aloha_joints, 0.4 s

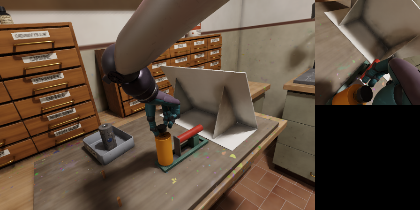R joints -47 23 -32 99 -27 67 106, 496 56 1024, -1 1 -100, 23 -97 -1, 39, tips 15 20 124, 24 74 126, 6 74 125, -10 40 66, -21 39 59. Torso joints 657. Base. Camera 164 295 1266, 76 -53 -38, -61 -79 -11
[-0.828, 0.397, -0.558, 1.723, -0.465, 1.173, 1.847, 0.41, 0.015, 0.020, 0.124, 0.024, 0.074, 0.126, 0.006, 0.074, 0.125, -0.010, 0.040, 0.066, -0.021, 0.039, 0.059, 0.657, 0.000, 0.000, 0.000]

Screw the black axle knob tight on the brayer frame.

[-0.691, 0.121, -0.471, 2.032, -0.589, 0.529, 1.032, 0.41, 0.015, 0.020, 0.124, 0.024, 0.074, 0.125, 0.006, 0.074, 0.125, -0.010, 0.040, 0.066, -0.021, 0.039, 0.059, 0.657, 0.000, 0.000, 0.000]
